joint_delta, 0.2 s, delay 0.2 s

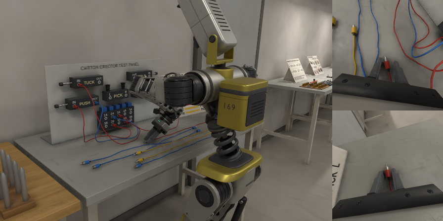R joints 85 67 -121 74 50 -70 119, 415 -639 16, -1 -71 -71, -100 2 0, 23. L joints 84 -13 -122 76 -105 102 -20, 413 27 16, 28 66 -70, 92 -39 0, 31. Torso joints 443. Base. Camera -539 887 526, 67 -69 -27, -72 -70 2

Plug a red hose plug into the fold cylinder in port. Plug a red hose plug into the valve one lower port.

R499502499502497504499477 L500502502501501497498469 B500500500
